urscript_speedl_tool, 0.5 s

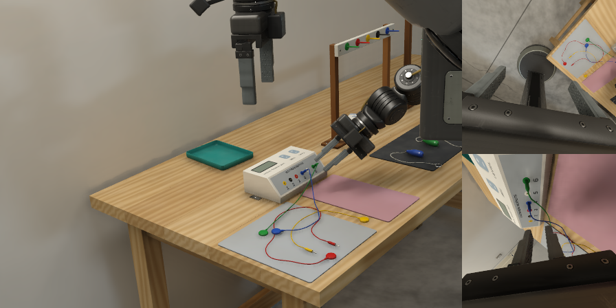R 179 636 1457, -78 61 -12, 62 73 -28, 22. L 22 286 982, 0 100 0, 28 0 96, 110. Camera 713, -3 38 93, 100 8 0

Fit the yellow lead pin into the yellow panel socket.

speedl(in_tool([-0.106, 0.018, 0.034, -0.67, -0.83, -1.00]), a=5) # right
rq_move(203) # right
speedl(in_tool([0.000, 0.000, 0.000, 0.00, 0.00, 0.00]), a=5) # left
rq_move(0) # left
